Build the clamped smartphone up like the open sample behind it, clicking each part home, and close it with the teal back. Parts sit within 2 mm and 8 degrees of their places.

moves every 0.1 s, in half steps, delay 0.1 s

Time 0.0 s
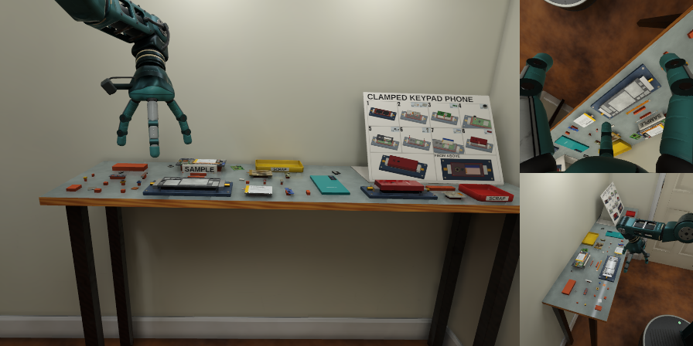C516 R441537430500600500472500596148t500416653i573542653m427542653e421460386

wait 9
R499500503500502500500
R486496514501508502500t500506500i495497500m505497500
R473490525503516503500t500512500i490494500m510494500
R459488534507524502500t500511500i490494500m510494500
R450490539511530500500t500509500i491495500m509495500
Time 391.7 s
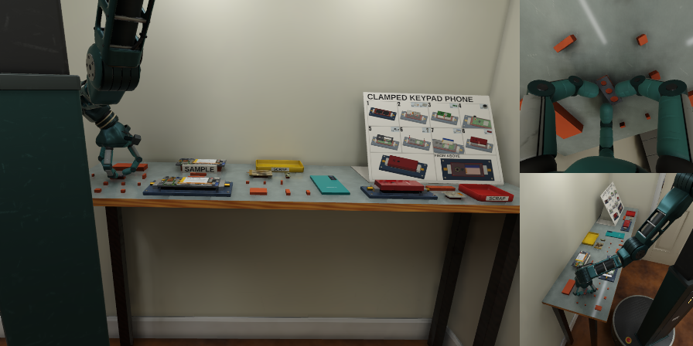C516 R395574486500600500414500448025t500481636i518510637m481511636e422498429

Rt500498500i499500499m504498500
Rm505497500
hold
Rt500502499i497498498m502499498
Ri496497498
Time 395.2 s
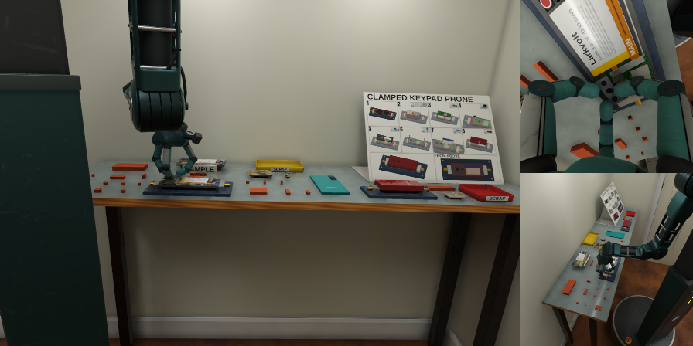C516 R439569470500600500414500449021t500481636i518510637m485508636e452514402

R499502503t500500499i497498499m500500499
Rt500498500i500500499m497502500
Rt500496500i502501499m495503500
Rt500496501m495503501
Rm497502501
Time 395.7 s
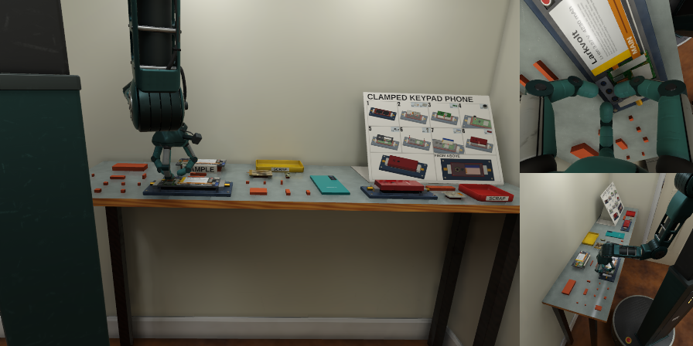C516 R439569471500600500414500449026t500478636i518511636m482510636e452514402

hold
hold
R500490500
R502484499498500501500t500504500i498499500m503499500
R502488499496500499500t500506500i496498501m504497500
R501496497493500498500t500506500
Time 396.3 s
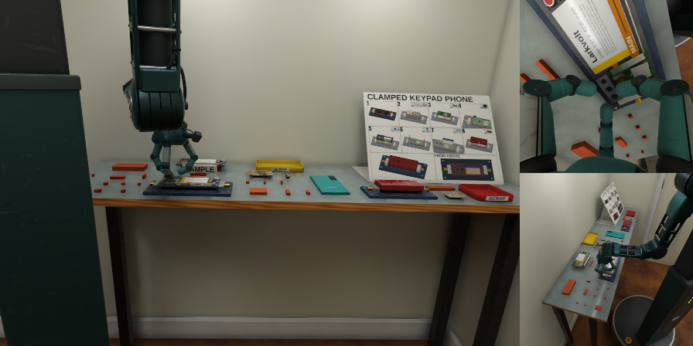C516 R439568471500600500414500449029t500477637i519511636m480511637e452514402

R501500496491500499500t500505500i496498500m505497500
R501500496490500502500t500504500i495497500m505497500
R501500496490500502500t500504500i495497500
R501502496491500499500t500504500i495497500m505497500
R501502496491498499500t500504500i495497500m505497500
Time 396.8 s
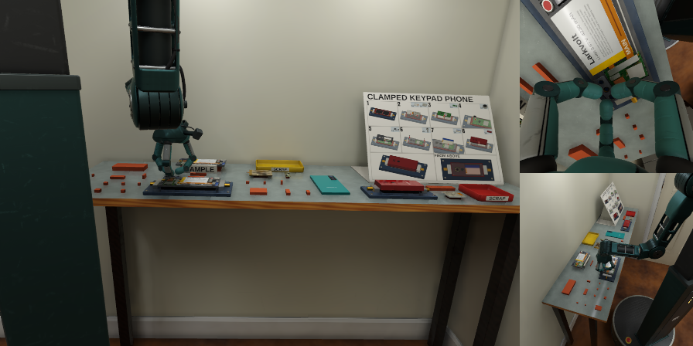C516 R439567470500600492414496449013t500486637i513508637m487507637e451514405

R501500496491498499500t500505500i495497500m505497500
R502500495491500499500t500505500i495497500m505497500
R502502495492500501500t500505499i495497499m505497499
R501508497494500500500t500503498i496498497m504498497
R499512498t500503498i495497497m504498497
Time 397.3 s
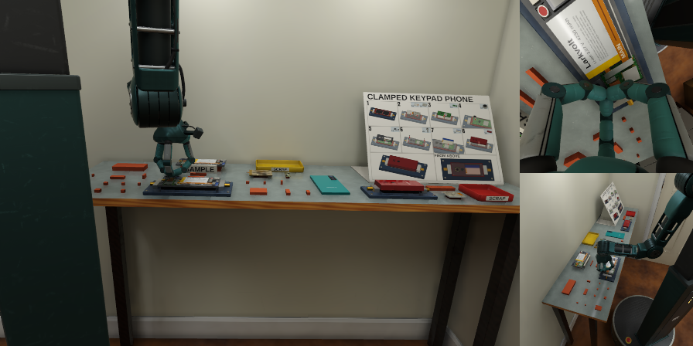C516 R440568468501599484414492449000t500492637i507504638m493504638e450513408

R499514498
R501518497t500511492i485491487m515492488
R501522497t500519484i476486473m524486475
R503526497t500523478i471483463m528484465
R503526497t500522480i472484466m528484467
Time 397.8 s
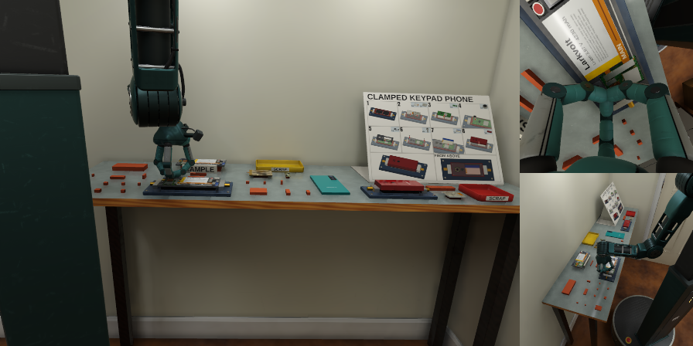C516 R439569468501599484414492449000t500494635i506503636m494504635e450513408

hold
hold
R505506496
R509488497t500521481i472484468m528484469
R530478502499508498500t500510495i482490486m518490487
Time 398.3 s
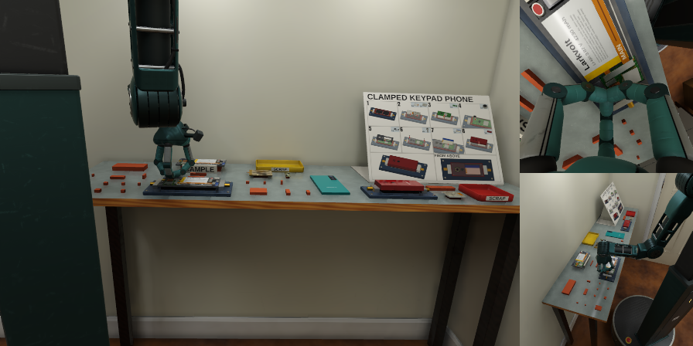C516 R440569468500599483414492449000t500494635i506503636m494503635e450513408

R554476508504514499500t500480513i511507511m488507511
R581482511508520497500t500457517i535520515m463521516
R597488516509526497500t500458514i541524513m459524514
R605492519509528497500t500470505i532519507
R608492520509528495500
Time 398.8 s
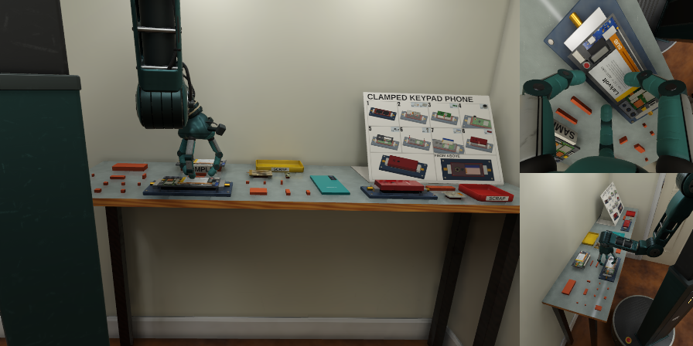C516 R459564471499599489407495464072t500455652i537522652m462522652e453514407

R610490522509530497500m495503500
R611490519511530496500
R611492519511530496500t500498500
R609492520510530498500
R609492520510530498500
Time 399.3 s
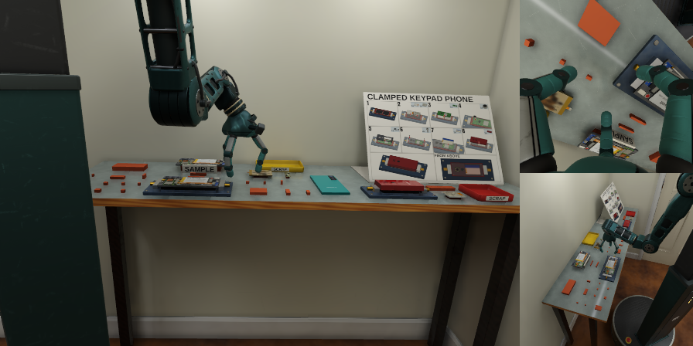C516 R488562476499600498400499491091t500447652i546527652m453527652e459513411

R610492522510528498500
R610492522510528498500
R609490520509530501500
R609490518509530501500
R609490520511528500500
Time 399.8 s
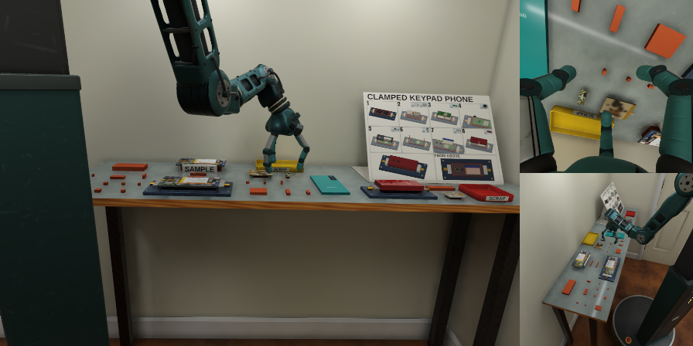C516 R518560482499600506402498518091t500446652i547527652m453527652e470509421

R609492520511528500500
R607492518510528503500
R593492517508526504500
R577494512507522502500
R552504509504514501500
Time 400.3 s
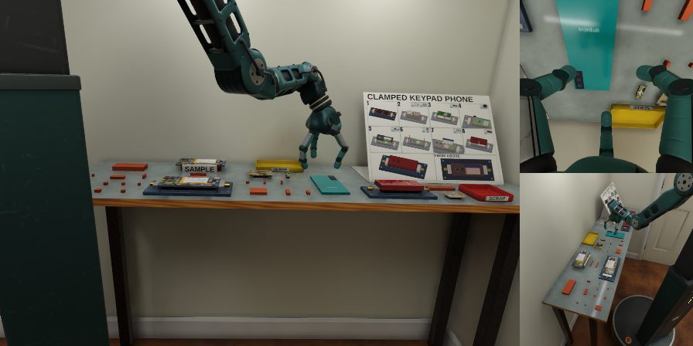C516 R545558487498599515409492541091t500446652i547527652m453527652e488498433

R527512505502508499500
R510510503
hold
hold
hold
R499512496502498499500
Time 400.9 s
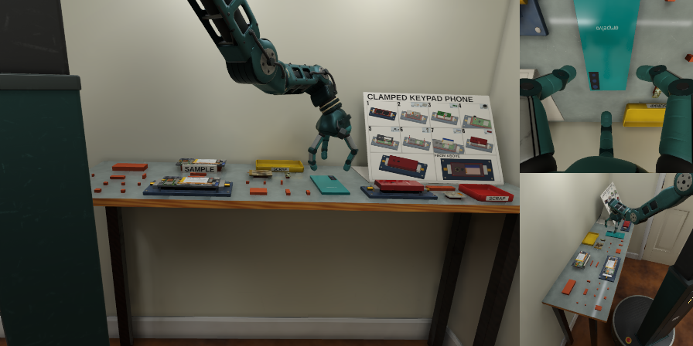C516 R551559488499599517412492546091t500446652i547527652m453527652e494493436

R498526494
R496530495
R497528497500498500500
R497524499
R499520498
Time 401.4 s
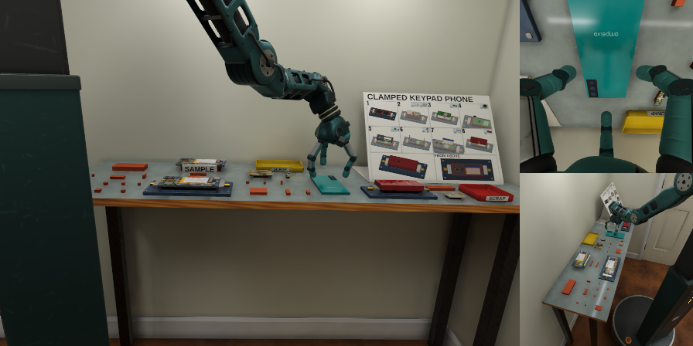C516 R550565487499598517411492545091t500446652i547527652m453527652e493493435

R500518500
R501516502
hold
R501502502
hold
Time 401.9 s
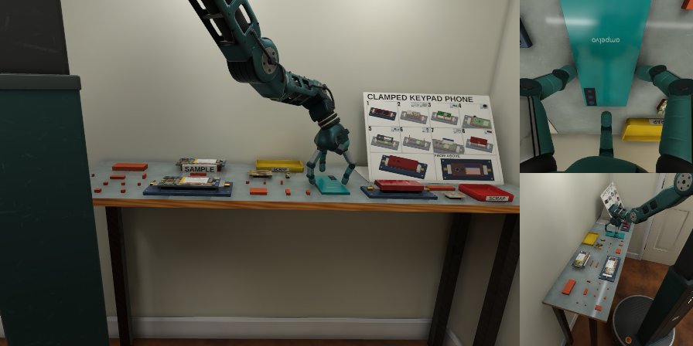C516 R550569487499598517411491544091t500446652i547527652m453527652e494492436

Rt500506500i495497500m505497500
Rt500511498i490494498m510494498
Rt500503500i496498500m504498500
Rt500507499i490494499m509495499
Rt500515497i482490495m518490496
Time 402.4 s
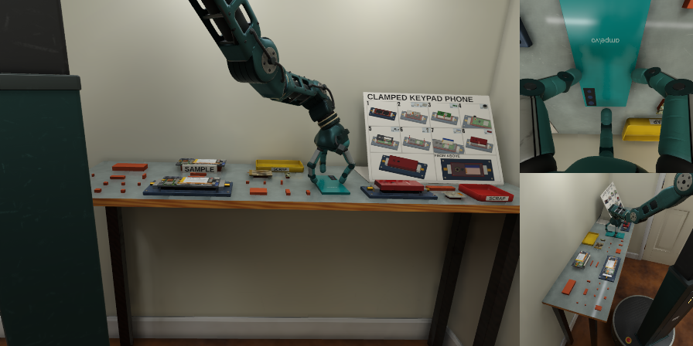C516 R550569487499598517411492544077t500453652i540523652m460523652e494492436

Rt500518496i480488494m520488495
Ri481489494m514492496
Rt500516497i482490495m505497499
Rt500515497i483490495m499501501
Rt500514497i484491495m497502501
Ri485491496m497502501
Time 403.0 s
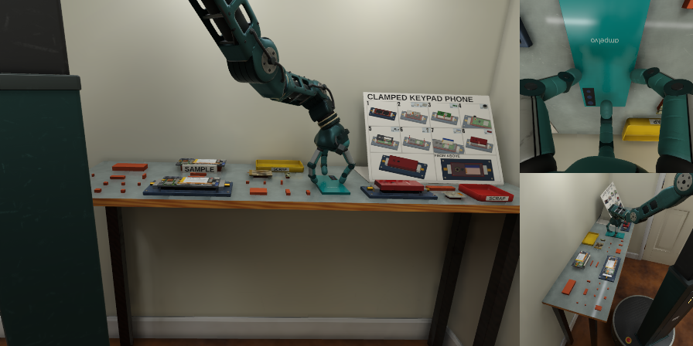C516 R550569487499598517411492544061t500454652i539522652m478512647e494492436

R500492500
R500476500t500513498i485492496m498501501
R500462500
R497456499
R489462498500496500500
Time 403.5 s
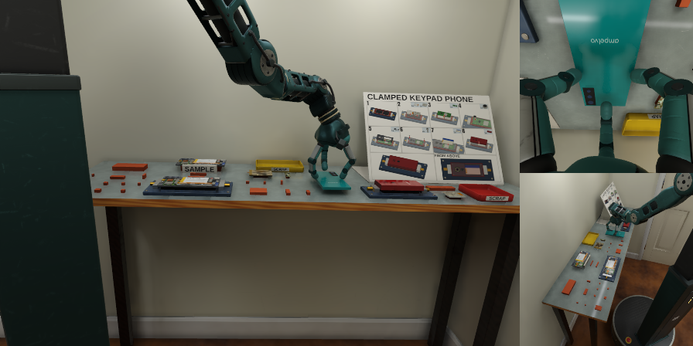C516 R550565487500598517411492545064t500454652i539523652m475515649e493494435

R477470496500488500500t500514497m501500499
R461482491498482501500i484491495
R442492487497476499500
R424498483497468499500
R406498477496460499500
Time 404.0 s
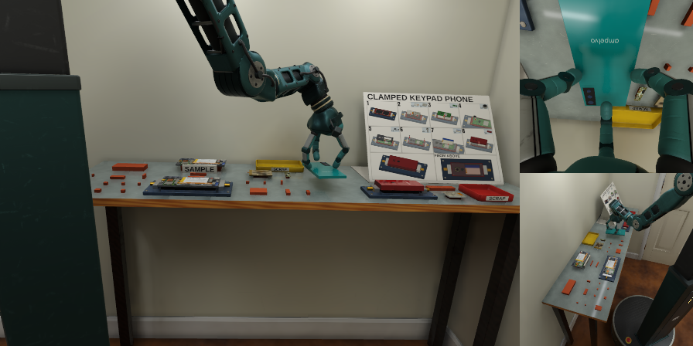C516 R542558485498599516406493533063t500454652i539523652m475514648e486501429

R396498476496454499500t500513498i485491497m499501501
R391498476498454501500
R392496473498454501500i486492497
R393496475498452501500
R391498476499452503500t500513497i484491495m501499499
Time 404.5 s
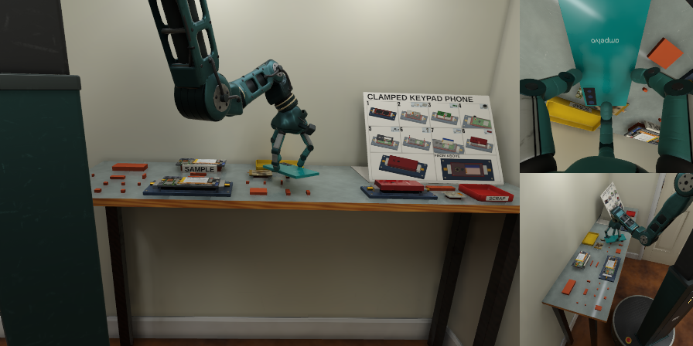C516 R514557479493599512400494494064t500455652i540523652m475515649e469511414

R391498476499454503500
R393498475499454504500i483490495m502499499
R393498475499454504500
R392498473499454504500i484491496m500500501
R391496476499454504500
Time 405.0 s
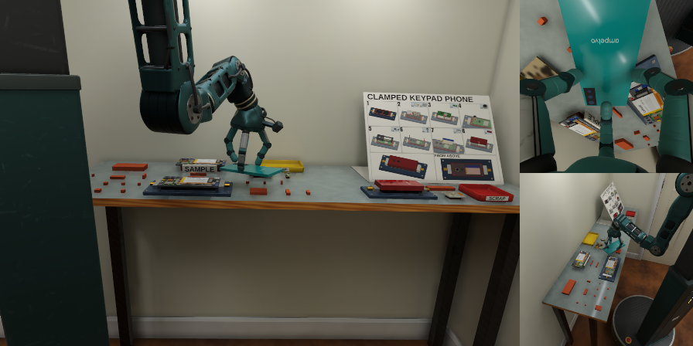C516 R485557472488599506413493452063t500455652i540523652m476514648e459515398

R391496476502452506500
R393498475503454508500
R400498477503458508500
R414498480502462506500
R436504487501472504500
